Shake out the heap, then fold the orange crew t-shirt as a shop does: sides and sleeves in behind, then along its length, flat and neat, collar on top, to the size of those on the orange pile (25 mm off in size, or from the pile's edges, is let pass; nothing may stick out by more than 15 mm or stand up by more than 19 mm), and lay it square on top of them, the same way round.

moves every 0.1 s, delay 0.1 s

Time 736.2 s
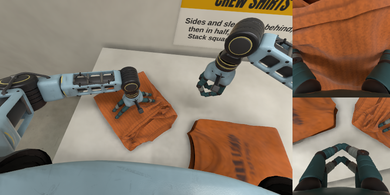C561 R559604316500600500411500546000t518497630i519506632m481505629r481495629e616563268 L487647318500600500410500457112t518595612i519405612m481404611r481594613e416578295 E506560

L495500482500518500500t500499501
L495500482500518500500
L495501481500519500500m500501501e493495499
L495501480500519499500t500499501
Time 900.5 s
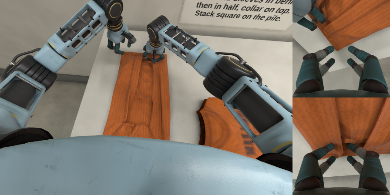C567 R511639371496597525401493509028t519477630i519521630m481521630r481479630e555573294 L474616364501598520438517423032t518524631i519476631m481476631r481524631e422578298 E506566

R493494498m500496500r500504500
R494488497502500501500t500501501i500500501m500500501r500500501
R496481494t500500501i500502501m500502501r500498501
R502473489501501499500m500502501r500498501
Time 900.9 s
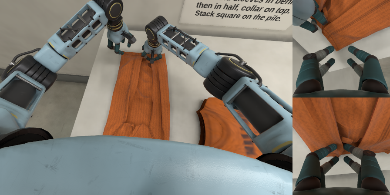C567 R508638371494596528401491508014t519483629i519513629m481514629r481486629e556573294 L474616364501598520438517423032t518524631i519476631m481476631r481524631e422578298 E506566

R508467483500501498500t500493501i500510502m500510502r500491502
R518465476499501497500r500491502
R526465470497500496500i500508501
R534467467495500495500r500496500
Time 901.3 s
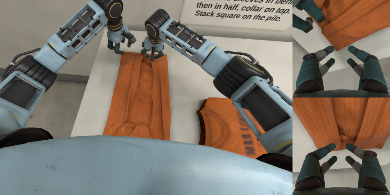C567 R510628366496596528401493509026t519478631i519520631m481521631r481480631e564573294 L474616364502598520438517423032t518524631i519476631m481476631r481524631e422578298 E506566

R541471466494500494500
R546476467494501496500
R548481469494501498500
R544487474
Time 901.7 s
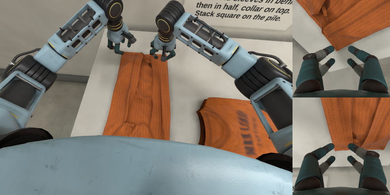C567 R522618356501597524400498509031t519476631i519524631m481524631r481476631e579572292 L474616364501598520438517423032t518524631i519476631m481476631r481524631e422578298 E506566

R536492480497500499500
R523496487
R512498493
hold
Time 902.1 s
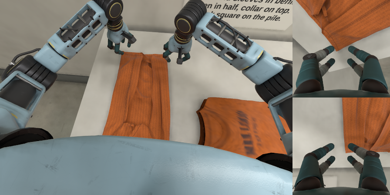C567 R534615349501598521400499510031t519476631i519524631m481524631r481476631e590573287 L474616364501598520438517423032t518524631i519476631m481476631r481524631e422578299 E506566

hold
R500500499
hold
hold
hold
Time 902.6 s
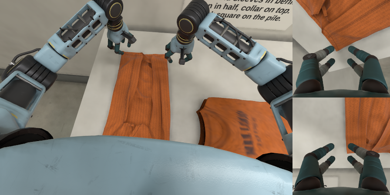C567 R535615348502598520400500510031t519476631i519524631m481524631r481476631e591573287 L474616364501598520438517423032t518524631i519476631m481476631r481524631e422578298 E506566

R500500500
hold
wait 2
B499500500
B493500500
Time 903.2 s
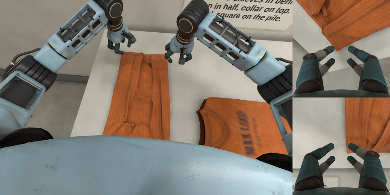C567 R535615348502598520400500510031t519476631i519524631m481524631r481476631e591573287 L474616364501598520438517423032t518524631i519476631m481476631r481524631e422578298 E506566

B481500500
B467501500
B454501501
B445501501
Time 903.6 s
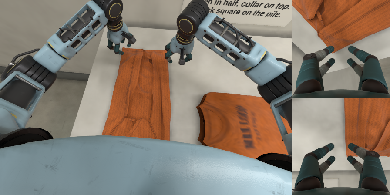C567 R535615347502598520400500510031t519476631i519524631m481524631r481476631e591572287 L474616363501598520438517423032t518524631i519476631m481476631r481524631e422578299 E506566

B439501501
B437501500
B437501501
L500500500 B442501501
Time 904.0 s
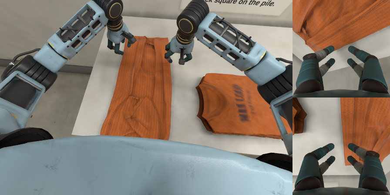C567 R535615348502598521400500510031t519476631i519524631m481524631r481476631e592573290 L474616364501598520438517423032t518524631i519476631m481476631r481524631e422579302 E506566

B450501501
B460500500
B473500500
B487500500
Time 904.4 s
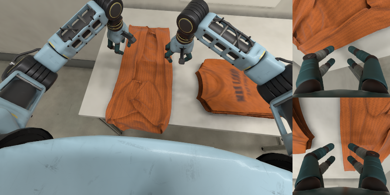C566 R536615349502598521400500510031t519476631i519524631m481524631r481476631e591573290 L474615365501598521439517423032t518524631i519476631m481476631r481524631e423579302 E506566

hold
hold
hold
hold
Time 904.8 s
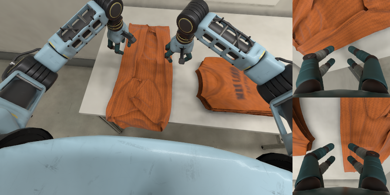C567 R535616349502598520400500510031t519476631i519524631m481524631r481476631e591573286 L474616364501598520438517423032t518524631i519476631m481476631r481524631e422578298 E506566

hold
hold
hold
hold
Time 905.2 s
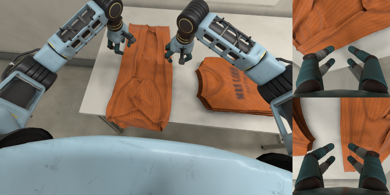C567 R535615349502598521400500510031t519476631i519524631m481524631r481476631e591573287 L474616364501598520438517423032t518524631i519476631m481476631r481524631e422579299 E506566

hold
hold
R499499498 L499499494500503501500
R498500499499500500500 L498499489500507501500
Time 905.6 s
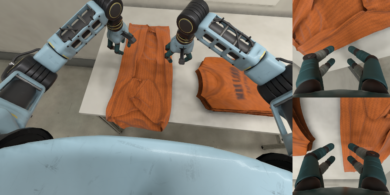C567 R535615348502598520400500510031t519476631i519524631m481524631r481476631e591573287 L474616364501598520438517423032t518524631i519476631m481476631r481524631e422578298 E506566

R497500499 L496500482500513502500
R496500499498501500500 L495500477499517503500
R495500499 L495500473499520504500
R494501499498501500500 L495500472498521504500
